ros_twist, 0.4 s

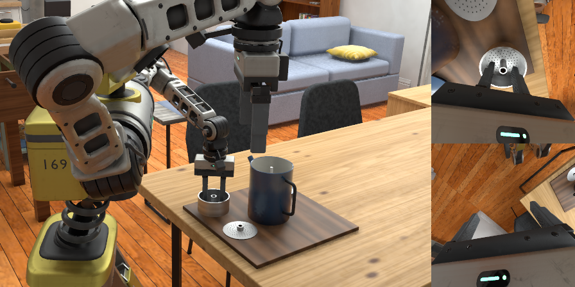R 269 -301 1242, 0 0 -100, 0 100 0, 110. L 274 337 805, 0 0 -100, -99 15 0, 36. Base. Camera 146 -1031 1507, 9 93 -36, 100 -8 2

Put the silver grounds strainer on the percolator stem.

right_twist: {linear: {x: 0.000, y: 0.000, z: 0.000}, angular: {x: 0.00, y: 0.00, z: 0.00}}
right_gripper: {position: 0.110}
left_twist: {linear: {x: 0.000, y: -0.001, z: -0.023}, angular: {x: 0.00, y: 0.00, z: 0.00}}
left_gripper: {position: 0.036}
cmd_vel: {linear: {x: 0.000, y: 0.000}, angular: {z: 0.000}}
